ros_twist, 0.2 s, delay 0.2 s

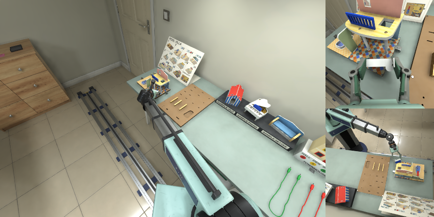R 808 338 59, 83 -17 -54, -24 -97 -6, 61. Base. Camera 31 180 789, 64 8 -77, 13 -99 0

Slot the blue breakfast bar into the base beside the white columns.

twist: {linear: {x: 0.032, y: 0.023, z: -0.004}, angular: {x: 0.16, y: 0.42, z: -0.56}}
gripper: {position: 0.051}
cmd_vel: {linear: {x: 0.000, y: 0.000}, angular: {z: 0.00}}
